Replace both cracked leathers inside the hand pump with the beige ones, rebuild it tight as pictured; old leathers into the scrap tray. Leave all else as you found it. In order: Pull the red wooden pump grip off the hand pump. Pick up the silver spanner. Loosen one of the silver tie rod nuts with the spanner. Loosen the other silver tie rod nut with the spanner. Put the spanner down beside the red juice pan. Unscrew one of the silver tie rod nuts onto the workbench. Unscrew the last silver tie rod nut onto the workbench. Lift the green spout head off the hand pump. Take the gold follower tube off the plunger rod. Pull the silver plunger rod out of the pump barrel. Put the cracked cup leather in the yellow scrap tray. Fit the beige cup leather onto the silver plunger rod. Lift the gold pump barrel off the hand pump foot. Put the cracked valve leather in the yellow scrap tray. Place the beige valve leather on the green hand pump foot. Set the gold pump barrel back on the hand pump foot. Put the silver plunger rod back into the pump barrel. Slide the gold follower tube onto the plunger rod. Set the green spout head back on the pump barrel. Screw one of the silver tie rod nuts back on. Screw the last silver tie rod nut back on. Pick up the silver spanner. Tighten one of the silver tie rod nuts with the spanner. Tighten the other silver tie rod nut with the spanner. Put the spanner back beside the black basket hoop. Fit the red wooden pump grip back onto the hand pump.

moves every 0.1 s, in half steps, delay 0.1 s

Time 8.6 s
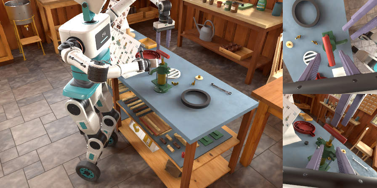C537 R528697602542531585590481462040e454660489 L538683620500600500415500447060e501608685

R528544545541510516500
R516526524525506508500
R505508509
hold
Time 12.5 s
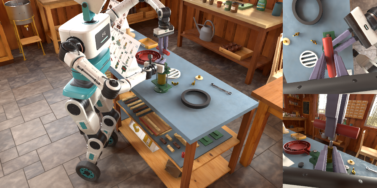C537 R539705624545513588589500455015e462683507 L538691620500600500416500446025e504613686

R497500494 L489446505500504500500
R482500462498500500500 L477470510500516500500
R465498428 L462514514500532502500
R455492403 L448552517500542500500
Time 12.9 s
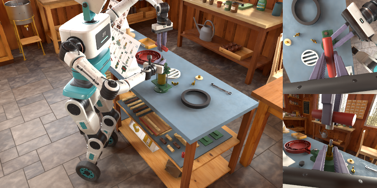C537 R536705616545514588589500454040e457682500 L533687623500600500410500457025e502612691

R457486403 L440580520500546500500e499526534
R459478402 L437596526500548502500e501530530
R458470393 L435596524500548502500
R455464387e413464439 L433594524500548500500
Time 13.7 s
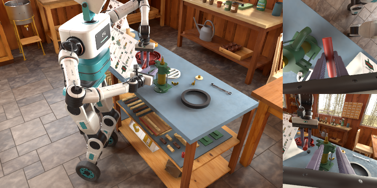C537 R518693571546515588589500454040e425671476 L507725632500600500403500525025e504627701

R455464383e420462480 L460580514500538500500e514564505
R455462383 L469576511500522500500e512564501
R455462383 L477572508e510556497
R455464383 L487570505500500500500e508554497
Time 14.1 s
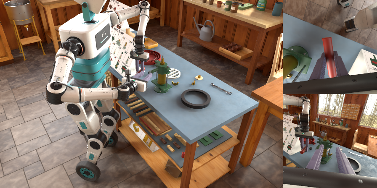C537 R507684542546514588589500454040e403660471 L498745635500600500411500546025e508645702

R459466389 L494562503e504554498
R474478433 L496536502e502530500
R492492477 L500510500
hold
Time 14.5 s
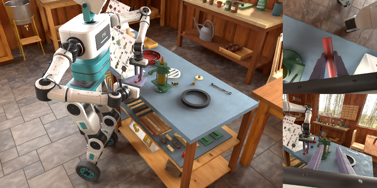C537 R501680526545514588589500454040e396658471 L497753635500600500411500546025e509652701

hold
L500520500502500498500
L500540500504498496500
L500536500
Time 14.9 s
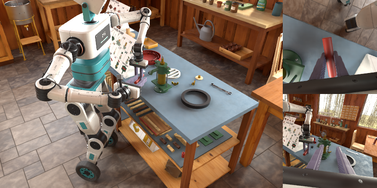C537 R501680526545514588589500455040e397658471 L497758635501600502411500545025e510655698

L500522500500500500535
hold
L498502500
hold
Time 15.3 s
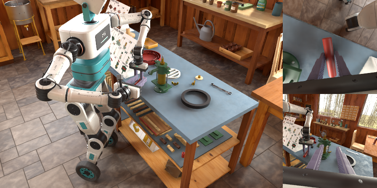C537 R501680526545514588589500455040e397658471 L497761635502600502411500545052e510656698

hold
hold
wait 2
L500456500
L502410500
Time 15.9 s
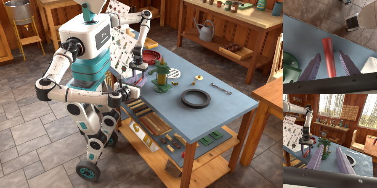C537 R501680526545514588589500455040e397658471 L497760635501600502411500545060e510654699

L502396502e486438523
L500398502
L500400500
L500400500
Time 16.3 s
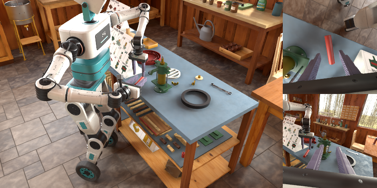C537 R501680526545514588589500455040e397657471 L497737635502600501411501545060e506642704

L500398500
L500398502
L500400502e479452508
L500406500
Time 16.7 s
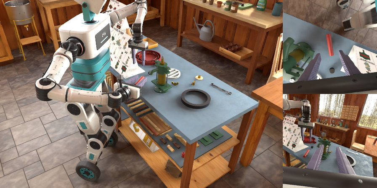C537 R501680526545514588589500455040e397657471 L497714635502600501411501545060e501632708

L500442500
L500482500
hold
L500500500
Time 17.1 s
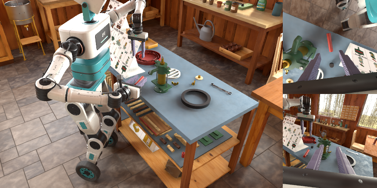C537 R501680526545514588589500455040e397657471 L497704635501600502411501545060e500629709

hold
B500500495
B500500485
R500500500 B500500474
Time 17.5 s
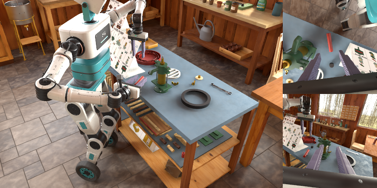C537 R501680526546514588589500454040e396657471 L497704635501600502411500546060e500629708

R498500498 L500500498 B500500463
B500500454
B500500446
B500500439
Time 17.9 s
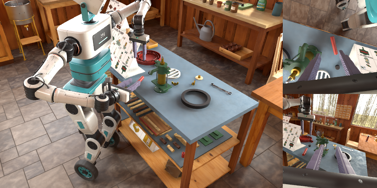C537 R489680515557514581582500443040e375657475 L500704623502600502418500557060e514629693

B500500433
R498500500 B500500428
L498500498 B500500425
B500500424
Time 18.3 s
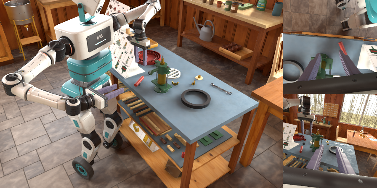C537 R467680500573514567568500427040e346657486 L501704604502600501432500573060e530629668

L500500500 B500500423
B500500424
B500500428
B500500433
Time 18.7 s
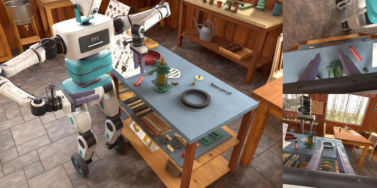C537 R440680490586514548549500413040e319657505 L497704583502600501451500587060e541629639

B500500438
B500500445
B500500453
R502500500 B500500463
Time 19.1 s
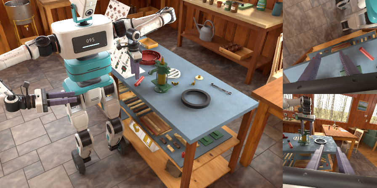C537 R417680487594514532532500405040e303657522 L490704567502600501468500595060e544629616

B500500473
L502500502 B500500483
R504500500
B505500501
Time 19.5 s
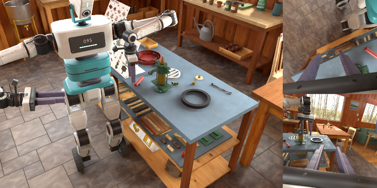C537 R408680487596514525525500403040e298657528 L487704562502600500475500597060e544629608

B513500506
B522500509
R500502496 B531500513
B539501517
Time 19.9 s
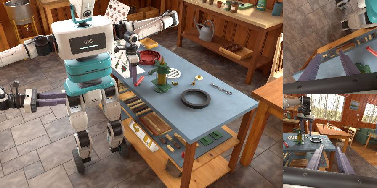C537 R414680481595514527527500404040e304657517 L491704557502600500473501596060e548629604

B546501520
B552501522
R502500498 B558501524
B562502526
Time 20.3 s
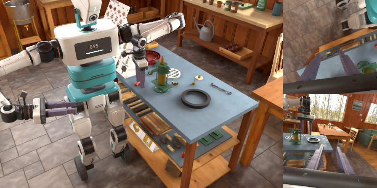C537 R432680462593514533533500406040e321657489 L504704543502600500466501594060e558629593

B565502528
B567502529
B568502529
B567502529
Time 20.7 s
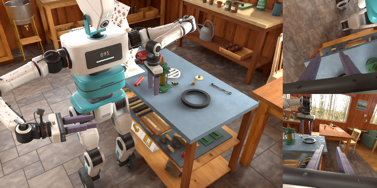C537 R455680441591514540540500409040e339657464 L520704527502600500459500591060e568629583

B565501528
L500500502 B562501527
B558501525
B553501523
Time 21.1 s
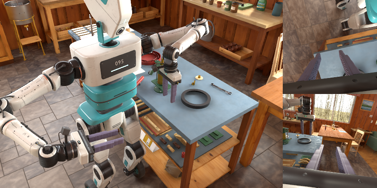C537 R485680416586514549549500413040e371657425 L542704509502600501451500587060e587629568

B546501520
B539501517
B531501514
B523500510
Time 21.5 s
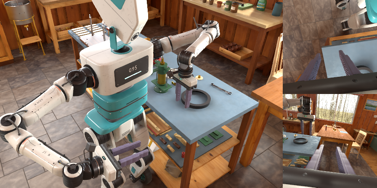C537 R505680403583514554554500416040e389657407 L556704499502600501446500584060e596629561

B514500506
B506500502
hold
R498500502
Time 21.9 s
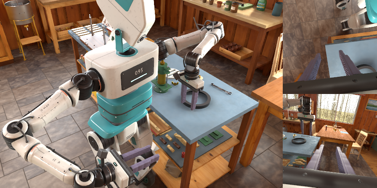C537 R511680400582514555556500417040e393657403 L560704497502600501444500583060e599629560

hold
hold
hold
hold
L539510534498484498480
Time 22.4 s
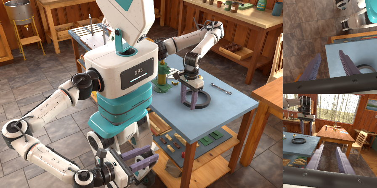C537 R510680400582514555555500417040e392657403 L560704497502600501444500583060e598629560

L580520570494468497500
L592524583492462497500
L590524583494462495500
L589524581494462495500
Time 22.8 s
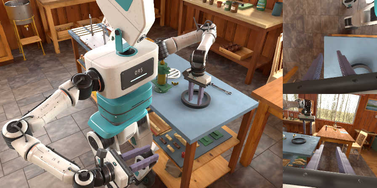C537 R511680401582514555555500417040e392657403 L576708512504600497427505568040e591645589

L591524581494462497500
L590526583494462497500
L588526585494462497500e428554563
L584526587494462497500e431554550
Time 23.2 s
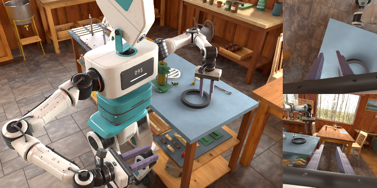C537 R510680400582514555555500417040e392657403 L595714530506600493410508544040e574659609

L580530588494462497500e434546542
L574534590494462497500e438534534
L569536593494462497500e445526527
L565538595492464497500e448528521
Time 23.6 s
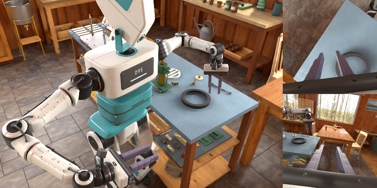C537 R510680400582514555555500417040e392657403 L612721549509599490402510516040e560667616

L559540598492464499500e452524517
L553542600492464499500e461518512
L548546601492466499500e465520509
L544548605492466499500e471518505
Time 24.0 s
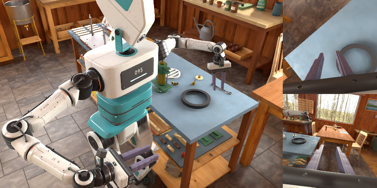C537 R510680400582514555555500417040e392657403 L624730571511598486401510488040e551672619

L540548606492464499500e478516504
L538550606492464501500e488516499
L536552606492466501500e498514496
L538552606492466501500e511512491
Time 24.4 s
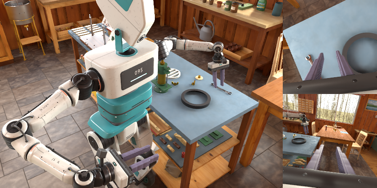C537 R510680400582514555555500417040e392657403 L632741594514597482408506462040e549675619

L538550606492466501500e523512486
L536546600492468501500e536506483
L533544594494470501500e548504479
L526528565496478500500e538504480
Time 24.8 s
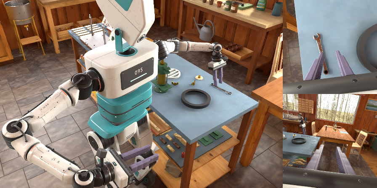C537 R510680400582514555555500417040e392657403 L638751615516596479419501442040e554677616

L513510527
hold
hold
L500522496
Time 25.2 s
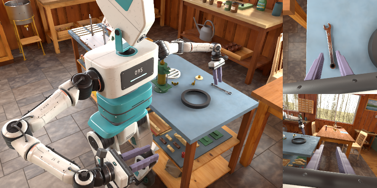C537 R510680400582514555555500417040e392657403 L641755623518596478424499435040e559677613

L499544492
L499538494500498500500
L500520498
L502508498
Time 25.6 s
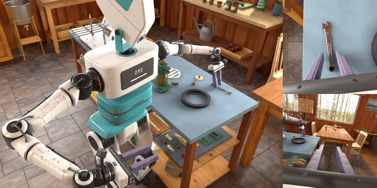C537 R511680400582514555555500417040e392657403 L641762622518596479425500434040e560680612

L502504500
hold
L500500500500500500460
hold
